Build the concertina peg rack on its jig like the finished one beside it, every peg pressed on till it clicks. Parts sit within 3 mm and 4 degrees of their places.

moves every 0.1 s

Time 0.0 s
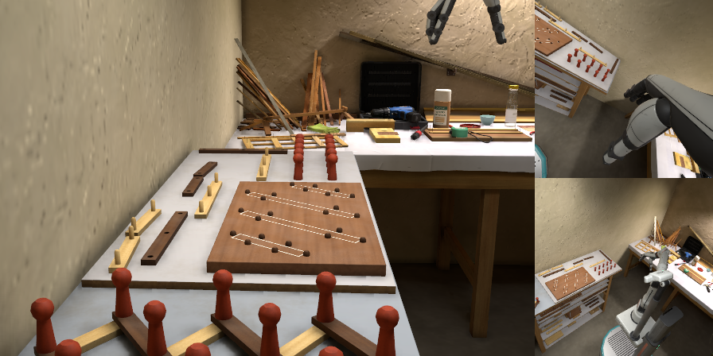C514 R627514655500600500402500518136t521485675i530648677m506649678r482650673l460647646e702445561

hold
B504501501
B513504504
B525507508
B537511511
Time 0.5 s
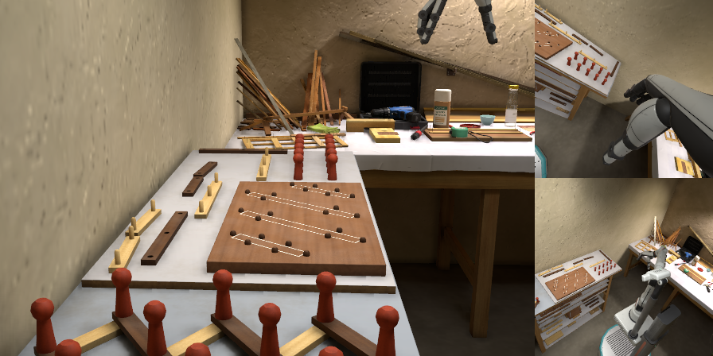C514 R618514653499600500401499517136t521484675i530648677m506649678r482650673l460647646e697445560

B547514514
R498500499 B554516516
B558517518
B559517518
B559517518
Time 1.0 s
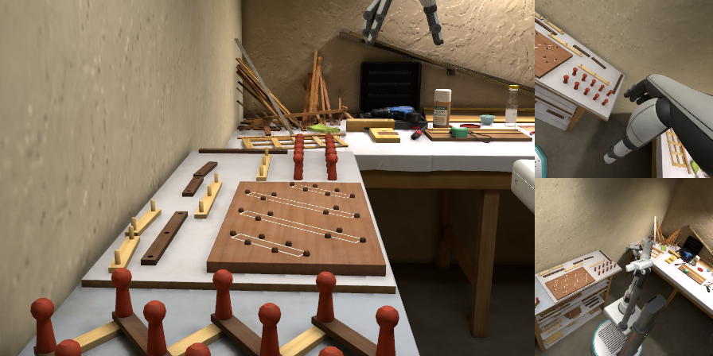C514 R581514643500600500401500510136t521484675i530648677m506649678r482650673l460647646e667445555

B555516517
B548515515
B539512512
B528508509
B515504505
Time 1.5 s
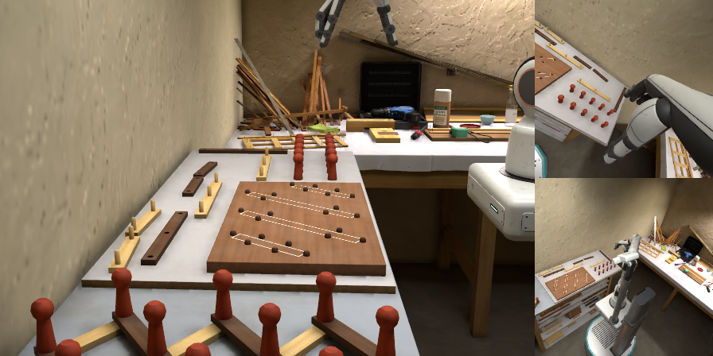C514 R554514634501600500400501505136t521484675i530648677m506649678r482650673l460647646e642445550

hold
hold
hold
hold
hold
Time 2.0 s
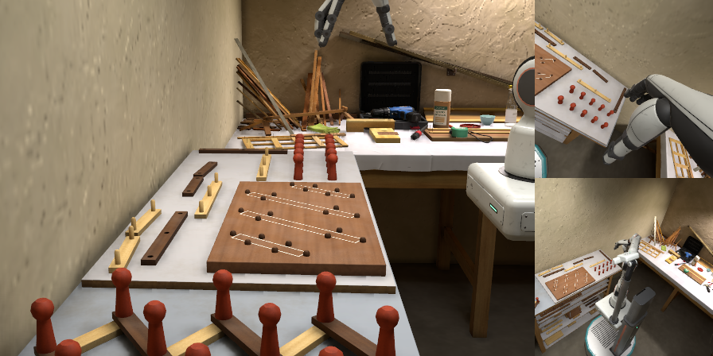C514 R554514634500600500400500505136t521484675i530648677m506649678r482650673l460647646e641445550

hold
hold
R500501500
R500506500e500506500
R500513499e500514500
R501519499e500520500
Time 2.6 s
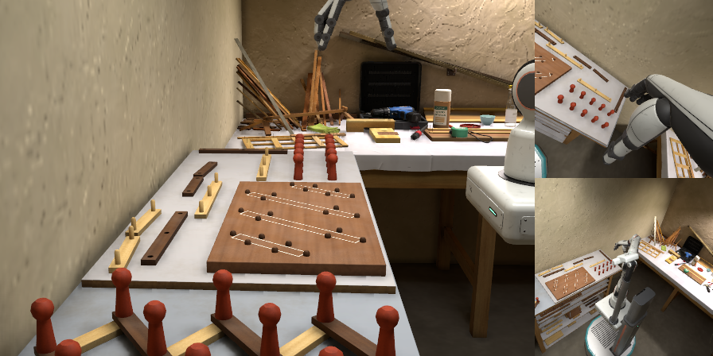C514 R554517634500600500400500505136t521484675i530648677m506649678r482650673l460647646e641447550

R501524500e500521500
R500526500e500521500
R500523500e500521500
R500519499e500521500
R500520499e500521500
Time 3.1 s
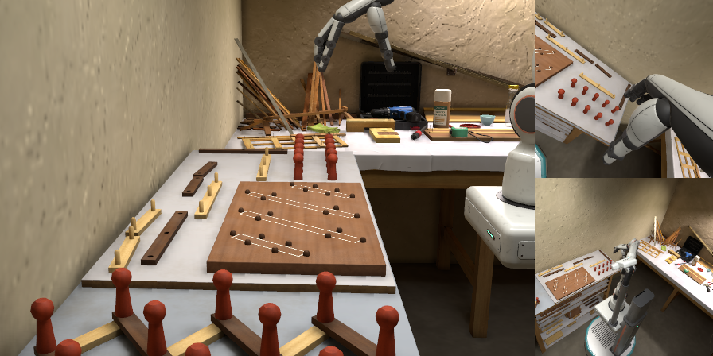C514 R554530634500600499400500505136t521484675i530648677m506649678r482650673l460647646e641459550

R500520499e500521500
R501520500e500521500
R501519500e500520500
R500519500e500520500
R500518500e500520500
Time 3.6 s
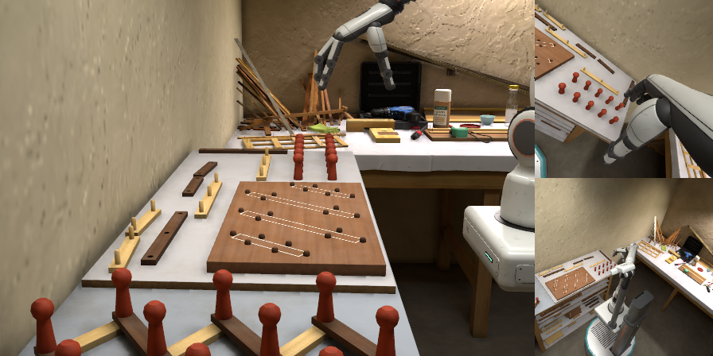C514 R554541634500600500400500505136t521484675i530648677m506649678r482650673l460647646e641470550

R500513500e500520500
R500505499e500512500
R500500499
hold
hold
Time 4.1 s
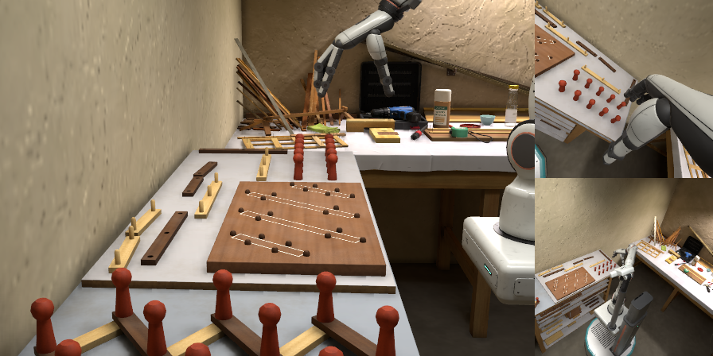C514 R554544634500600500400500505136t521484675i530648677m506649678r482650673l460647646e641475550

hold
hold
Rt521512503i501508497m500503500
Rt564550497i503525488m500520497r499510497l499502499
Rt584593473i506544472m500538490r497525490l495505497
Rt559622444i506543469m501552478r494545475l489516488
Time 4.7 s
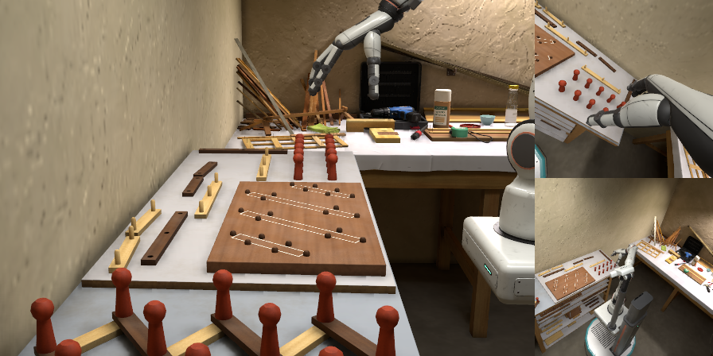C514 R554545634500600500400500505109t599549664i534679661m506678672r480667667l457650645e641475550

Rt503616434i506535468m501546472r495538477l486525477
Rt474575454i503516483m501529478l488522480
Rt475532481m500511489r498509492
Rt487506500i501498501m500493506r499502497l497506493
Rt493491513i502485513m500436533r501472517l500493506
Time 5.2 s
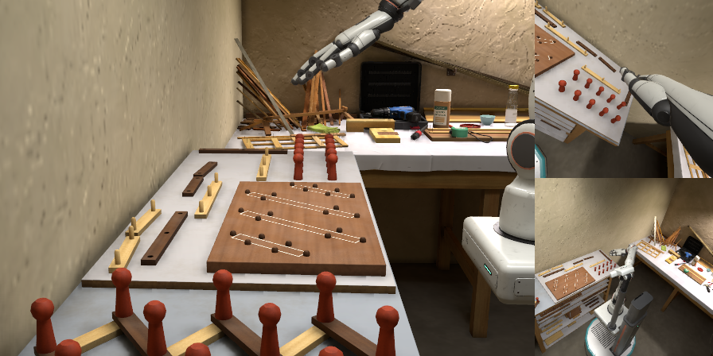C514 R554545634500600500400500505038t584643609i538697646m506710652r475699645l444674623e641475550

Rt486481521i504476519m500365510r506394520l508441527
Rt474474522i504473518m501356444r510357467l520390503
Rt471479514i502479512m502409413r509391419l523392452
Rt477485507l508438430
Rt490494501i499491504r501498463l506485454
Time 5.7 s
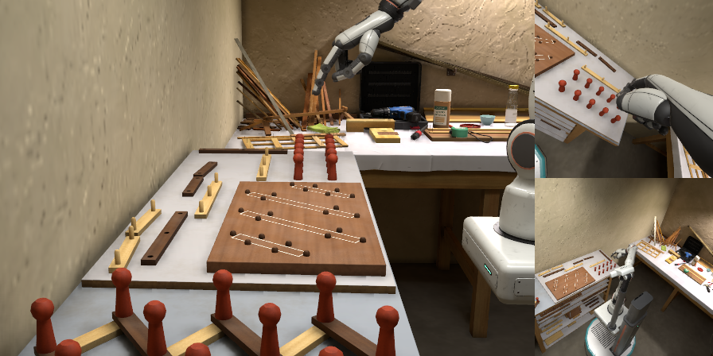C514 R554545634500600500400500505000t549614634i541662671m508557594r486553588l466551586e641475550

Rt495496501i500494502m500501494r500501491l505501487
R499501500t499497501l502502495
R492504496500499501500t500498500i500498500
R483508492500498501500t500499500
R473514487500497502500
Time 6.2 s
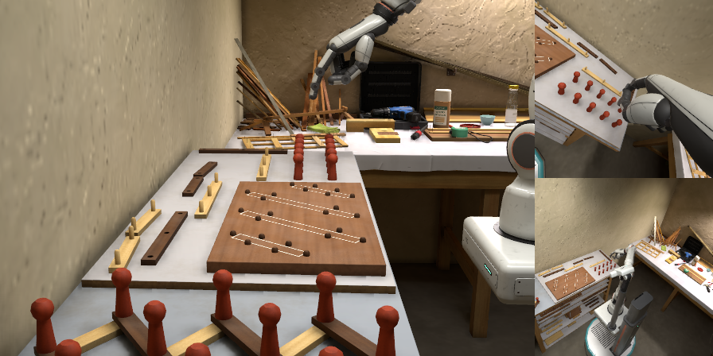C514 R549547632499600500400499503000t547611634i541656672m508558591r486553584l469553578e641475551

R464518483500496503500
R460520481500496503500
R459520481500496504500
R459520481500496504500
R459521481500496505500
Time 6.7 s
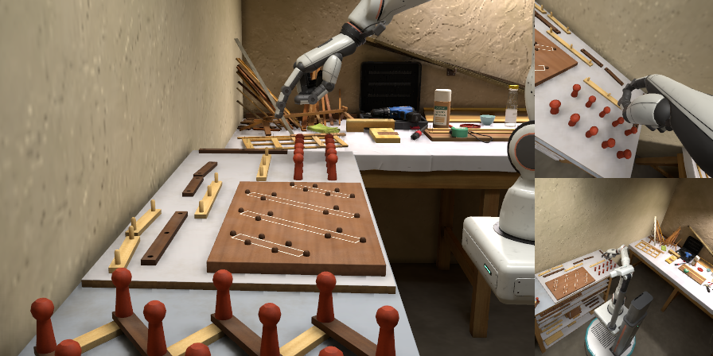C514 R527558622495600499400495496000t547611634i541656672m508558591r486553584l469553578e636475557

R459521481500495505500
R460520481500496505500
R460519481500496505500
R459520481500496505500
R459520482500496505500
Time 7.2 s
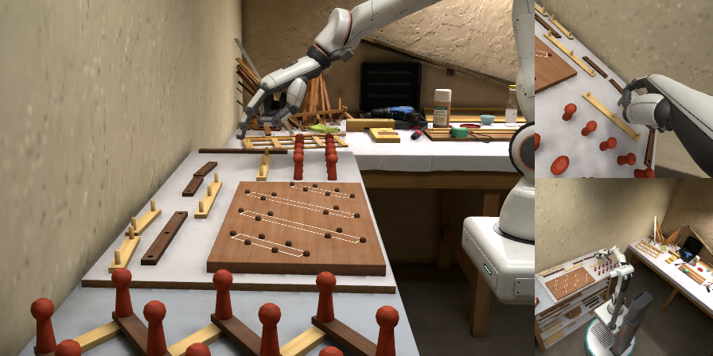C514 R505570611489599498401489488000t547611634i541656672m508558591r486553584l469553578e625477564

R459520481500496505500
R459520481500496505500
R461519482500496504500
R469515486500496504500
R479510490
